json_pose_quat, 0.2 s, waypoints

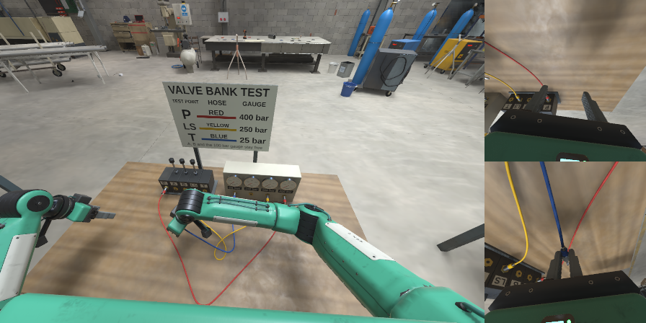R 406 259 105, 9 43 -90, -94 34 7, 14. L 417 536 161, 41 -13 -90, 29 96 0, 70. Base. Camera 136 7 706, 73 4 -68, 5 -100 0
{"right": {"position": [0.406, 0.259, 0.105], "rotation": [0.164, -0.554, 0.801, 0.155], "gripper": 0.014}, "left": {"position": [0.417, 0.536, 0.161], "rotation": [0.218, 0.145, 0.965, -0.033], "gripper": 0.070}, "base": [0.000, 0.000, 0.000]}

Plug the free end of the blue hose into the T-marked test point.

{"right": {"position": [0.424, 0.253, 0.104], "rotation": [0.175, -0.477, 0.848, 0.148], "gripper": 0.000}}
